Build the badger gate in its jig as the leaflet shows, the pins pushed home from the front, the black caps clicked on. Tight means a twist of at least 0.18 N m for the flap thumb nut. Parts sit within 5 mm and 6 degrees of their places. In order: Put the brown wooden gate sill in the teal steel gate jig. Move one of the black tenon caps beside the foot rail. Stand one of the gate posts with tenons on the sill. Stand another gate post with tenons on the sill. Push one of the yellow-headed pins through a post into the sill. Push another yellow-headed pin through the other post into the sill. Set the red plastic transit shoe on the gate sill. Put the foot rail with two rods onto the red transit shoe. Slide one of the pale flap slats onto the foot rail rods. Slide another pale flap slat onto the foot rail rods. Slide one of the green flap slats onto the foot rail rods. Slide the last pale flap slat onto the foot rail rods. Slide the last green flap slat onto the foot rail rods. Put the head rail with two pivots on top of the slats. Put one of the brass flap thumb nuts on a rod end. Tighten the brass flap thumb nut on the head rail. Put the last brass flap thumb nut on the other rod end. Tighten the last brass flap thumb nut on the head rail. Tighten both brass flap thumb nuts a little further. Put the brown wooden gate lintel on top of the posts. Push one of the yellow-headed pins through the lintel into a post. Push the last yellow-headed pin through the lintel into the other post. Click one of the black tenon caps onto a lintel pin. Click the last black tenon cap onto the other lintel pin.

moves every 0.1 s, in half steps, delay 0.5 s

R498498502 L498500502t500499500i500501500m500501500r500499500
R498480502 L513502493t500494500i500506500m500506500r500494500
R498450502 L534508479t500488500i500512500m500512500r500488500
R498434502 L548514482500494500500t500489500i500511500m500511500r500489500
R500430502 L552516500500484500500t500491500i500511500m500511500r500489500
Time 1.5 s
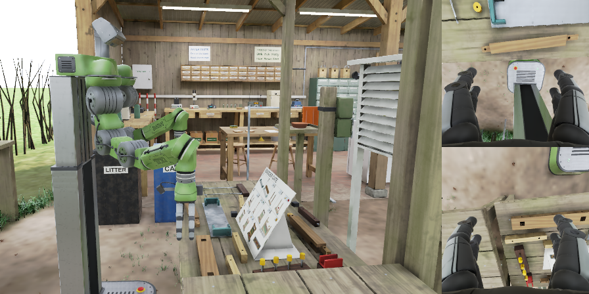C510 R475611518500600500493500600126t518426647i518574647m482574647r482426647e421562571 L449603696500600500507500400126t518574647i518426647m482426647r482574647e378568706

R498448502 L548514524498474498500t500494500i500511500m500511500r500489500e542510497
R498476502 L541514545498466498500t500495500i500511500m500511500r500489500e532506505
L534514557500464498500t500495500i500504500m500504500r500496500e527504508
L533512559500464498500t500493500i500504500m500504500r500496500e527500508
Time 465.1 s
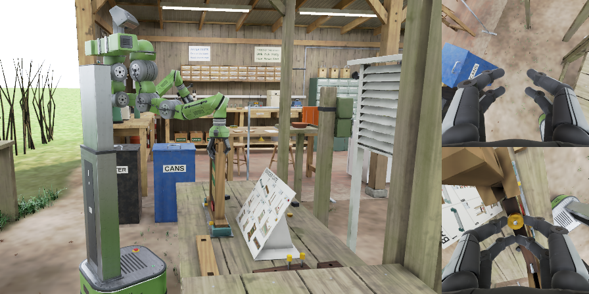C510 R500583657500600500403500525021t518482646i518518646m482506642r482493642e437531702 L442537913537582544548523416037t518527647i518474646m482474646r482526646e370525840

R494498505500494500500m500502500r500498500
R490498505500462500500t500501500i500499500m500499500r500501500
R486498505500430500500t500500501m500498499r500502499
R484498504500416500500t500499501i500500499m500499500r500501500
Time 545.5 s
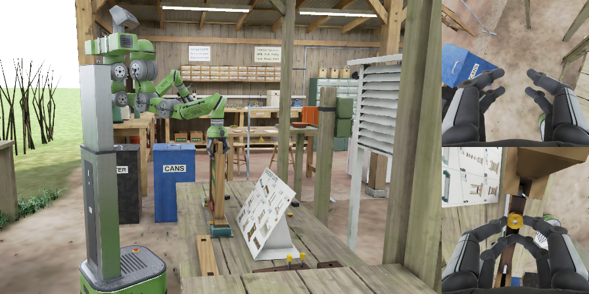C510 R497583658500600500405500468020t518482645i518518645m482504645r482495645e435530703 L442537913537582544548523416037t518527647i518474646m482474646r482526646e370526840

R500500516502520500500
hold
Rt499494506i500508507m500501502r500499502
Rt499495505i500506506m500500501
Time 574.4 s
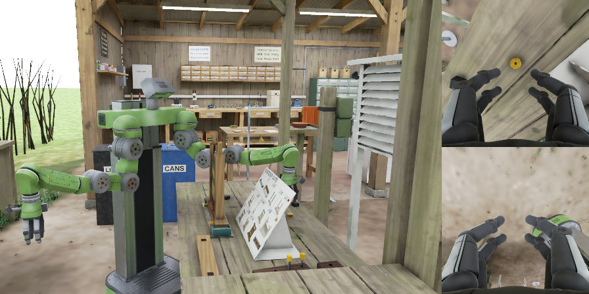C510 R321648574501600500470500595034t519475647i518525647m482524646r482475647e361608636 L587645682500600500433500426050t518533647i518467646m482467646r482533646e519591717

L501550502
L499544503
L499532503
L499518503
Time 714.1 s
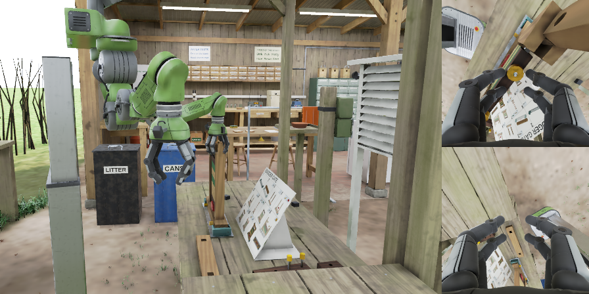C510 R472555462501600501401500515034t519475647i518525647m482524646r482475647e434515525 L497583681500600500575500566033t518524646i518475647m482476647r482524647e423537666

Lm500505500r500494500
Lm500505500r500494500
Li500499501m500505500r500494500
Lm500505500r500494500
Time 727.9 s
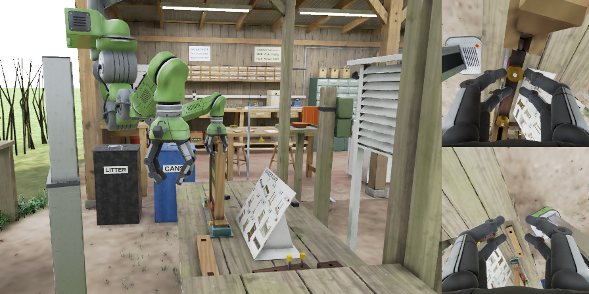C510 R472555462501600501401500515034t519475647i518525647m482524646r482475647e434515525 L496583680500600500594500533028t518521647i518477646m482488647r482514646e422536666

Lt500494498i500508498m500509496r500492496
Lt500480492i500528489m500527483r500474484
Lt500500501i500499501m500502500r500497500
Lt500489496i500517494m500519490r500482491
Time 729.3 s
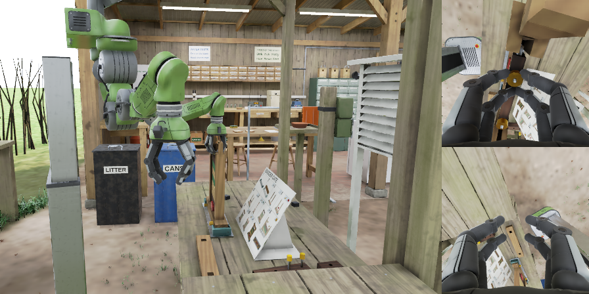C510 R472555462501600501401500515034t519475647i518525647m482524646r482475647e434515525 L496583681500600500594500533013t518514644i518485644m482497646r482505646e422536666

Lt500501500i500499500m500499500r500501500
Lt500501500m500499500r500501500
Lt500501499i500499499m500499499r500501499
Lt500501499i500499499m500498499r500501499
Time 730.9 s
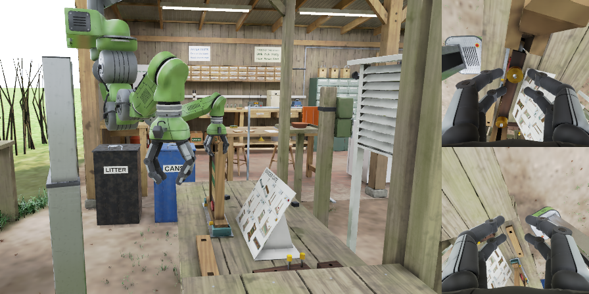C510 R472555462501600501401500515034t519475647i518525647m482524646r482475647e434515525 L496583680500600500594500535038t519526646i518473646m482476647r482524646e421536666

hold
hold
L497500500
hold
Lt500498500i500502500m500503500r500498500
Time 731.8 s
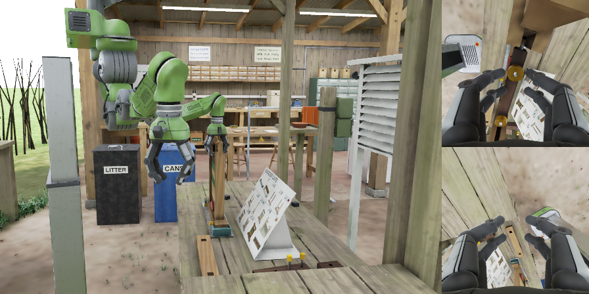C510 R472555462501600501401500515034t519475647i518525647m482524646r482475647e434515525 L496583679500600500593500536033t519524646i518475646m482476646r482524646e422536666

Lt500501500i500499500m500505500r500496500
Li500499500m500505500r500496500
Lm500505500r500496500
Lm500505500r500496500
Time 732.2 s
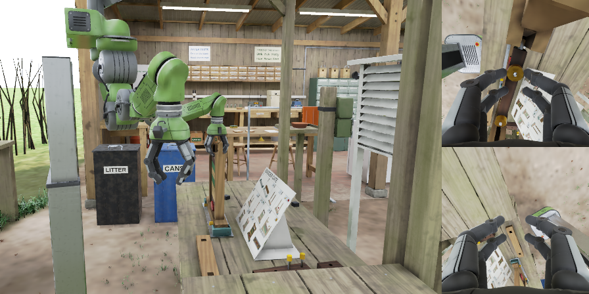C510 R472555462501600501401500515034t519475647i518525647m482524646r482475647e434515525 L496583679500600500593500536026t519520647i518478646m482480646r482521646e422536666

Lm500505500r500496500
Lm500505500r500496500
Lm500505500r500496500
Lm500505500r500496500
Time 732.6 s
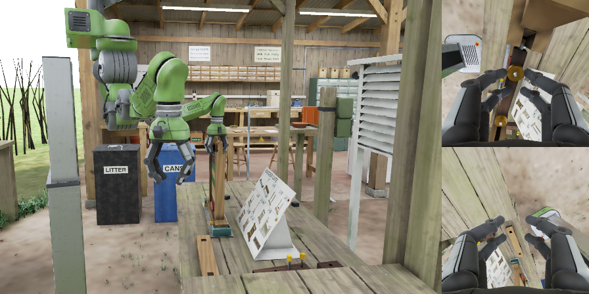C510 R472555462501600501401500515034t519475647i518525647m482524646r482475647e434515525 L496583679500600500593500536027t519521647i518478647m482486647r482516646e422536666

Lr500496500
Lr500496500
Lr500495500
Lt500493498i500510497m500511495r500490496
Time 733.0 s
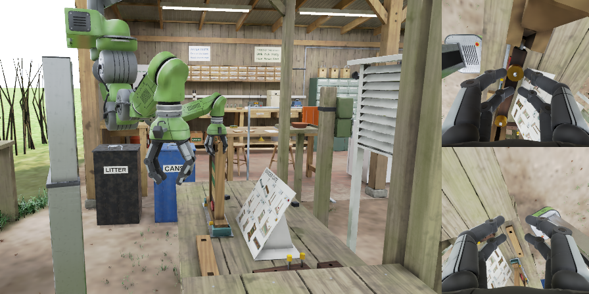C510 R472555462501600501401500515034t519475647i518525647m482524646r482475647e434515525 L496583679500600500593500536027t519521647i518478647m482492647r482512646e422536666

Lt500479491i500529487m500529482r500473483
Lt500496499i500505499m500507497r500493497
Lt500484494i500523491m500524486r500475487
Lt500472485i500539478m500538470r500461471
Lt500467481i500545471m500544462r500455463
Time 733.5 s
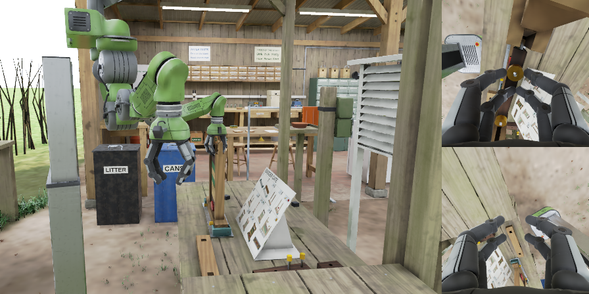C510 R472555462501600501401500515034t519475647i518525647m482524646r482475647e434515525 L496583679500600500593500536027t519521647i518478647m482495647r482508647e422536666

hold
hold
L496496502501510498500t499468482i500545471
L494496501500520497500
L493496499498522499500
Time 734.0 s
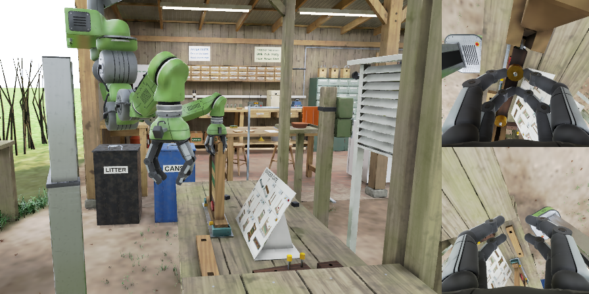C510 R472555462501600501401500515034t519475647i518525647m482524646r482475647e434515525 L496583679500600500593500536021t519518646i518481646m482496646r482506646e422536666

L492498501500522500500
L493498502503514500500
Lt500482489i500528481r500455463
hold
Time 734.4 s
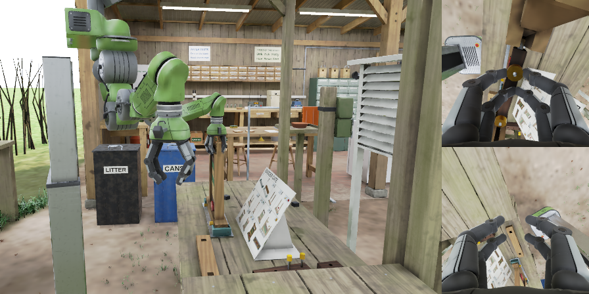C510 R472555462501600501401500515034t519475647i518525647m482524646r482475647e434515525 L496583679500600500595500532020t519517645i518481646m482496646r482505646e421536666

L495500509500500500500t500510507i500489508m500500501r500499501
Lt501507506i500492507
Lt501505505i500493506
Lt500498501i500498503
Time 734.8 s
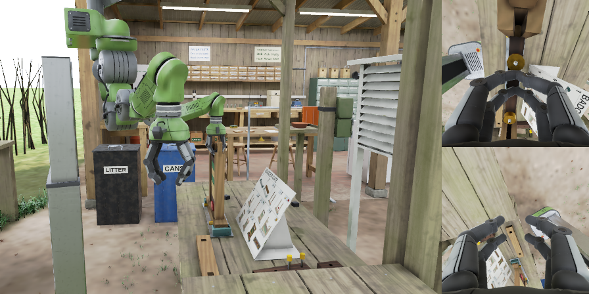C510 R472555461501600501401500516034t519475647i518525647m482524646r482475647e434515525 L495583678501600500598499520000t518504640i518498639m482496646r482505646e420536665

Lt500495500i500501502m500502499
L495504506t500495500i500502501
L498504503t500491496i500510496m500514493r500485493
L500504500t500479487i500528482m500532479r500467479
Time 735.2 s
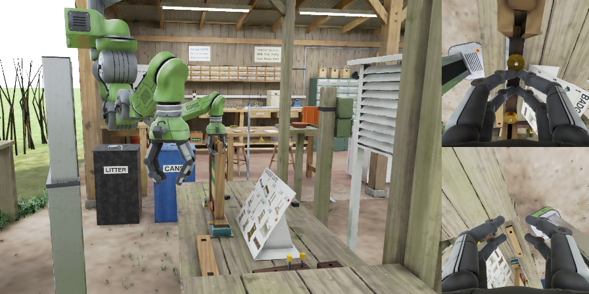C510 R472555461501600501401500515034t519475647i518525647m482524646r482475647e434515525 L495582678501600500598499520001t518510646i518494644m482494648r482507648e420536665

L500504500t500469478i500541467m500544464r500455464
L499502502t501471479i500540467m500545461r500455461
L498500503
Li500540467
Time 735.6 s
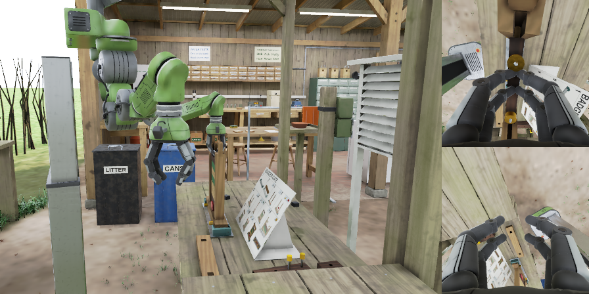C510 R472555461501600501401500515034t519475647i518525647m482524646r482475647e434515525 L495582678501600500598499520000t518508647i518494646m482494648r482507648e420536665

hold
hold
Lt500471479
Lt500475482i500535472m500540467r500460467
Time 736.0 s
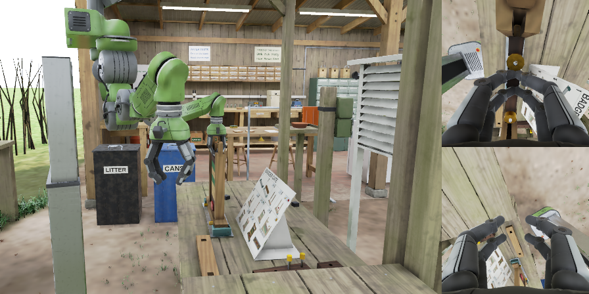C510 R472555462501600501401500515034t519475647i518525647m482524646r482475647e434515525 L496583677500600500598500520000t518503645i518497644m482495647r482504646e421536665

Lt500492493i500515489m500519486r500481486
Lt500514500i500487500m500490498r500510498
Lt500522502i500477502m500479500r500521500
Lt500522503i500474504m500480502r500520502
Lt500512502i500479503
Lt500503501i500491502
Li500499500
Li500503500
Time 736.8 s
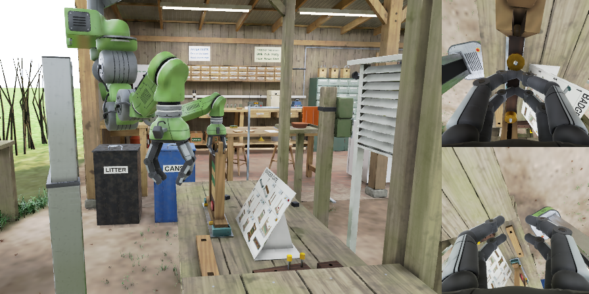C510 R472555461501600501401500515034t519475647i518525647m482524646r482475647e434515525 L496583677500600500598500520000t518505643i518498642m482494645r482506645e421536665

hold
hold
hold
L497492500
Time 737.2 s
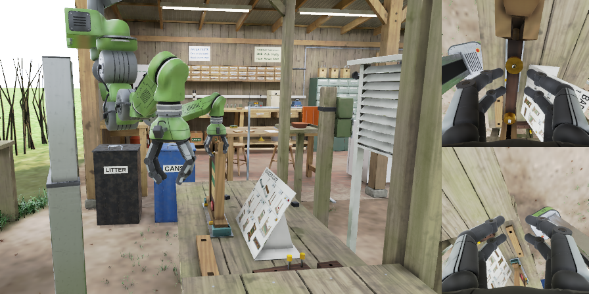C510 R472555462501600501401500515034t519475647i518525647m482524646r482475647e434515525 L496583678500600500598499520040t518527647i518471647m482475646r482525646e421536665

L497484500
L497478500
L497476500
L497478500
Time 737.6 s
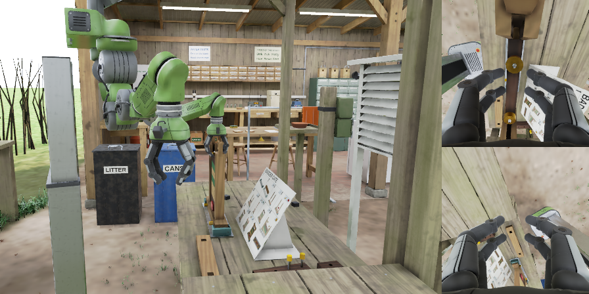C510 R472555462501600501401500515034t519475647i518525647m482524646r482475647e434515525 L496583678500600500598500520037t518526647i518474647m482474646r482526646e421536665

L496484502
L496490502
hold
hold
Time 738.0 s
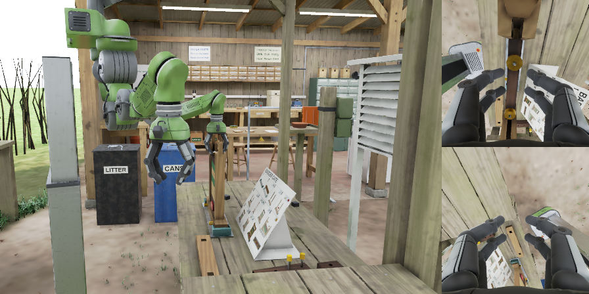C510 R472555462501600501401500515034t519475647i518525647m482524646r482475647e434515525 L496580678501600500598499520036t518526647i518474647m482474646r482526646e421535665

L495500506500502500500t500499500
L494502511500504500500t500494498i500508498m500507498r500493498
L492506514500506500500t500499500i500502500m500501500r500499500
L490508515500508500500
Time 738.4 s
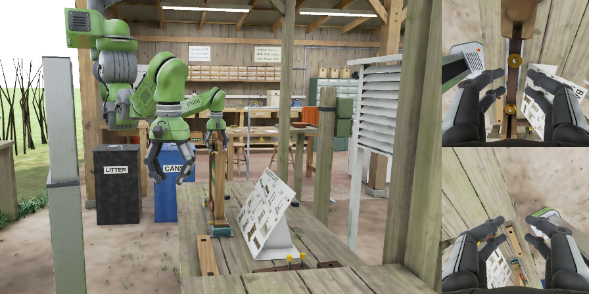C510 R472555462501600501401500515034t519475647i518525647m482524646r482475647e434515525 L496577678501600500598499520036t518526647i518474647m482474646r482526646e421533665

L492510514
L495512509500502500500
L496516505500502500500
L496516502
L497514500
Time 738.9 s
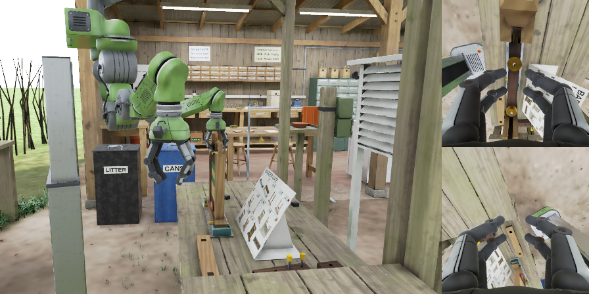C510 R472555462501600501401500515034t519475647i518525647m482524646r482475647e434515525 L495578679500600500598500517029t518523646i518478646m482478646r482522646e421533666

L497510500
hold
hold
hold
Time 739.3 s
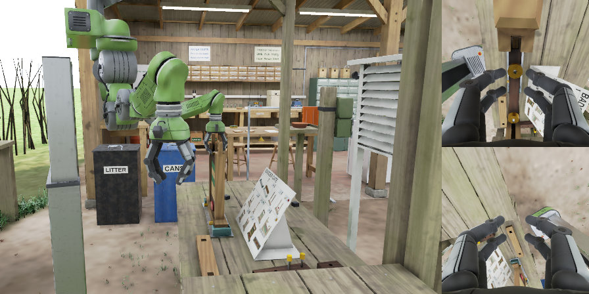C510 R472555462501600501401500515034t519475647i518525647m482524646r482475647e434515525 L494581681500600500599500514033t518525647i518476647m482476646r482524646e420534666

L499500502500492500500
L499500502500482500500
L500498503500474500500
L500498503500470500500
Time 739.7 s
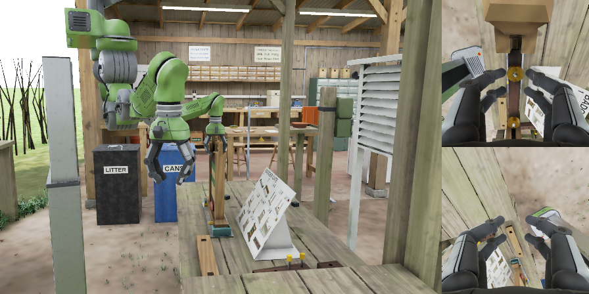C510 R472555462501600501401500515034t519475647i518525647m482524646r482475647e434515525 L494583681500600500599500514033t518525647i518476647m482476646r482524646e420536666

L500498503498472499500
L499500502498478499500
L499498502500488500500
hold
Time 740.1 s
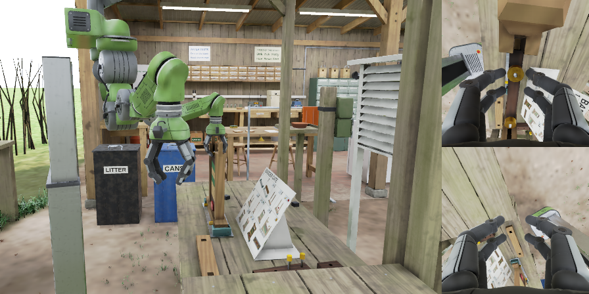C510 R472555462501600501401500515034t519475647i518525647m482524646r482475647e434515525 L495583681500600500597500523033t518525647i518476647m482476646r482524646e420536666

hold
hold
Lt500494500i500505500m500505500r500495500
L497500500
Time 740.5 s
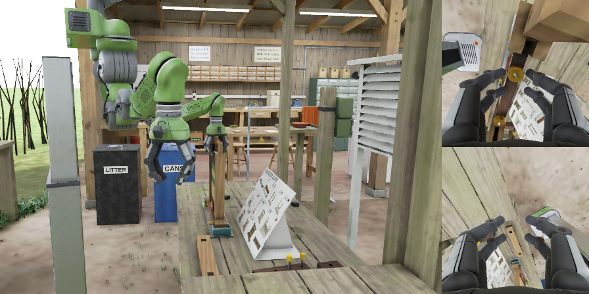C510 R472555462501600501401500515034t519475647i518525647m482524646r482475647e434515525 L495583682500600500591500541033t518525647i518476647m482476646r482524646e421537667

Lt500494500i500505500
Lt500499500i500501500m500505500r500495500
L497498500
Lm500505500r500495500
Lm500505500r500495500
Lm500505500r500495500
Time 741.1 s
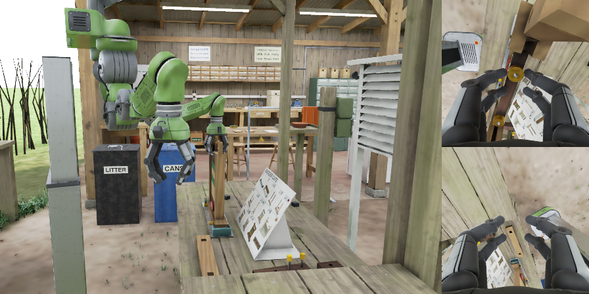C510 R472555462501600501401500515034t519475647i518525647m482524646r482475647e434515525 L495583682500600500591500541026t518521647i518479647m482479646r482521646e421536667

Lm500505500r500495500
Lm500505500r500495500
Lm500505500r500495500
Lm500505500r500495500
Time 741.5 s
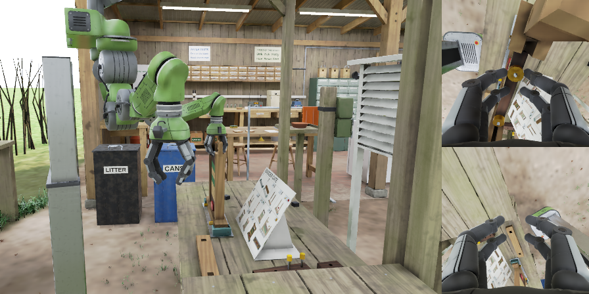C510 R472555462501600501401500515034t519475647i518525647m482524646r482475647e434515525 L495583682500600500591500541026t518520647i518479647m482484646r482516646e421536667

Lm500505500r500495500
Lt500485494i500520492m500517491r500483491
Lt500473487i500537481m500532477r500468477
Lt500465480i500547469m500542464r500458464
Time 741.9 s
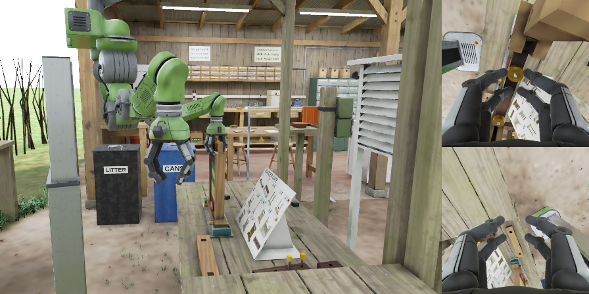C510 R472555462501600501401500515034t519475647i518525647m482524646r482475647e434515525 L495583682500600500591500541026t518520647i518479647m482490647r482510647e421536667

hold
hold
Lm500540466r500460466
hold
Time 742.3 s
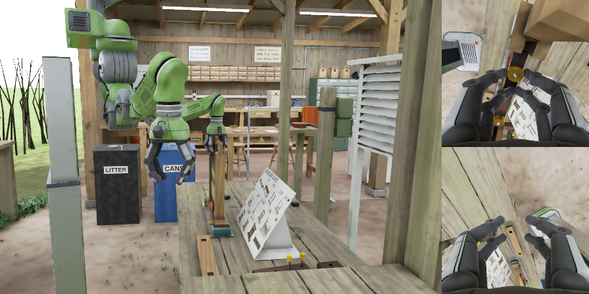C510 R472555462501600501401500515034t519475647i518525647m482524646r482475647e434515525 L495583682500600500591500541022t518519646i518481646m482495646r482505646e421536667

L497496500
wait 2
L497496500500506500500
L494496501500514500500
L493496499500520500500
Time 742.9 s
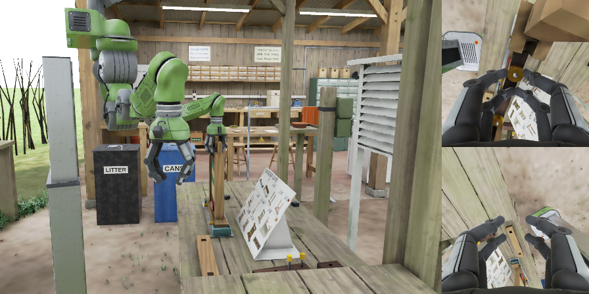C510 R472555462501600501401500515034t519475647i518525647m482524646r482475647e434515525 L495583682500600500591500541020t519517646i518482646m482496645r482504645e421537667

L493496499500524500500
L493496499500522500500
L493496499500518500500
Lt499481488i500529479m500541467r500458466
hold
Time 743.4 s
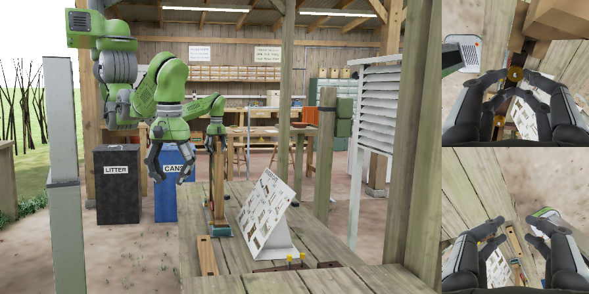C510 R472555462501600501401500515034t519475647i518525647m482524646r482475647e434515525 L495583681500600500593500535020t519517646i518481646m482496645r482504645e421536667

hold
L498500499t499481488m500541466
L498500503t499511506i500491506m500499502r500500501
L497500508t499507506i500494506m500499502r500500502
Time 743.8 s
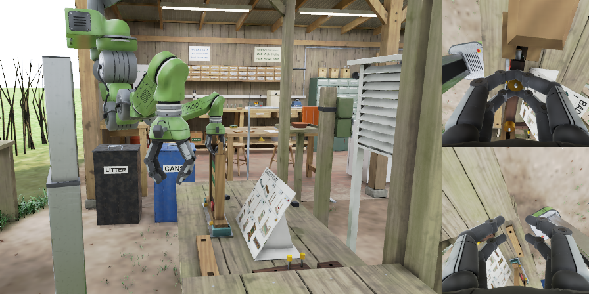C510 R472555462501600501401501515034t519475647i518525647m482524646r482475647e434515525 L494583682500600500598500522000t519503640i518497640m482497644r482504644e420536667

L496498512t499506505i500495505
L496498512t499500502i500500502
L494500513t500497501i500503501
L496500515t500496500i500504500
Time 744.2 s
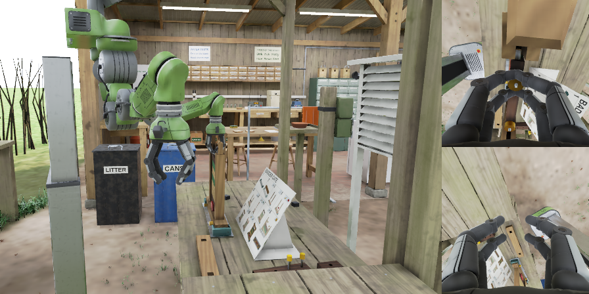C510 R472555462501600501401500515034t519475647i518525647m482524646r482475647e434515525 L494583682500600500598500522000t519503641i518497641m482497644r482504645e420536667

L496500515t500496498i500506497m500507497r500493496
Lt500483490i500525485m500525485r500475484
Lt500472482i500540471m500539470r500461470
Lt500469478i500543464m500542463r500457463
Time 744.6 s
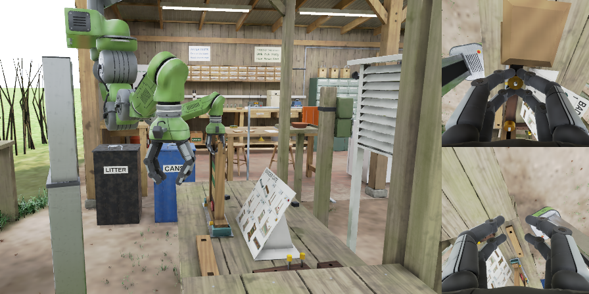C510 R472555461501600501401500515034t519475647i518525647m482524646r482475647e434515525 L494583684500600500598500521001t518509646i518492646m482495647r482505647e421535668

Lt499473480i500541465m500543463r500455462
Li500542465
Lt499474481m500542464r500457463
Lm500542464r500455461
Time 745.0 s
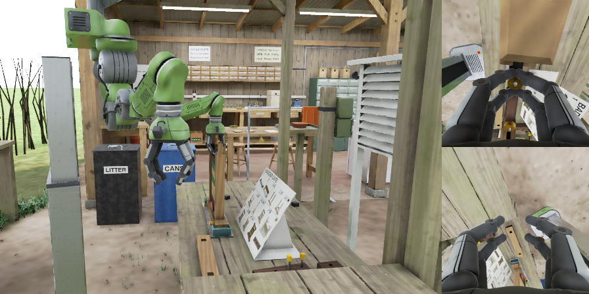C510 R472555461501600501401500515034t519475647i518525647m482524646r482475647e434515525 L494583686500600499598501521000t519502644i518496645m482498646r482503646e421535668

hold
Lm500541464r500456462
hold
Li500544463
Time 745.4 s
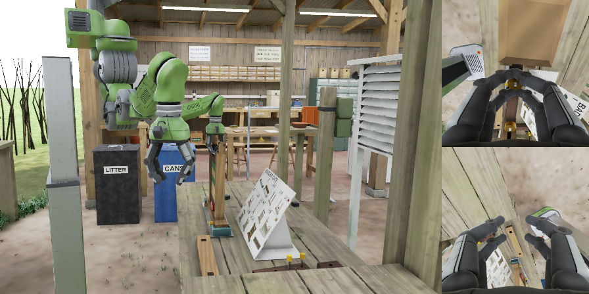C510 R472555461501600501401500515034t519475647i518525647m482524646r482475647e434515525 L494583686500600499598501521000t520501643i518495646m482498645r482504646e421535668

L496498505501502498500
L496498505501504498500
L496498505500508500500
L496498505500514500500m500542464r500454461
L499498504500516500500t498477484m500541465r500456462
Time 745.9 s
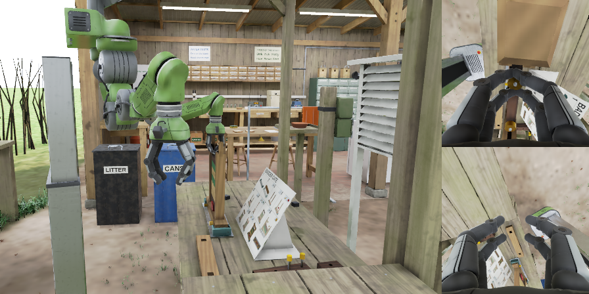C510 R472555462501600501401500515034t519475647i518525647m482524646r482475647e434515525 L494583686500600500598500521000t520501643i518494647m482498645r482504647e421535668

L499498504500514500500m500542464r500454460
L496498505500508500500
hold
Li500545461r500453459
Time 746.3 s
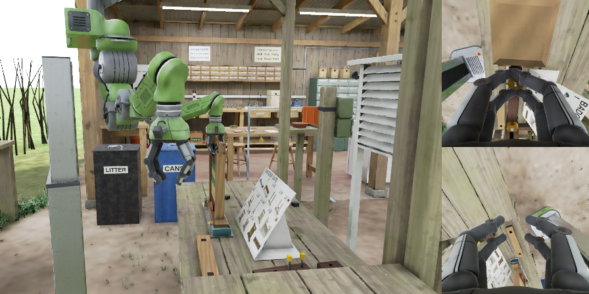C510 R472555462501600501401500515034t519475647i518525647m482524646r482475647e434515525 L494583686500600500599500516000t520499642i518494647m482498645r482504647e420535668

hold
Li500546461
Lm500541465
hold
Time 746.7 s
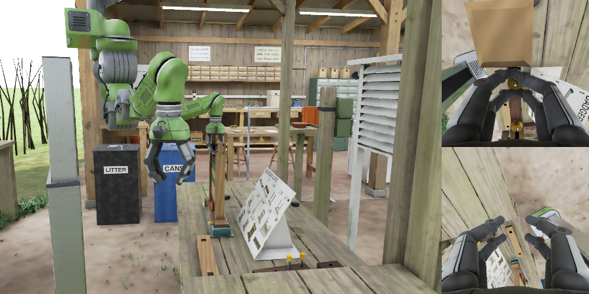C510 R472555462501600501401500515034t519475647i518525647m482524646r482475647e434515525 L494583686500600500600500508000t520498641i518493648m482499645r482505647e421535668

L499498502t498480486i500544464m500538468r500455462
L498498499t499494496i500527481m500520485r500473480
L498498496t499516503i500498495m500491499r500503495
L498498493t499527505i500482499m500475502r500519498
L499498494t499526506i500480501m500475504r500519500
Lt499516503i500480502m500477503r500517502
Lt499505501i500491501m500491501r500507501
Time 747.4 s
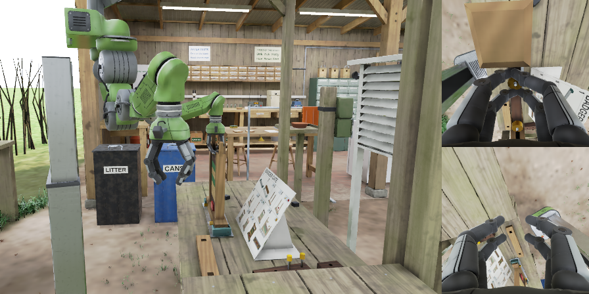C510 R472555462501600501401500515034t519475647i518525647m482524646r482475647e434515525 L494583686500600500600500508000t520498641i518492648m482500644r482506648e421535668

Li500498500m500497500
Lt500499500m500501500
Li500502500
hold
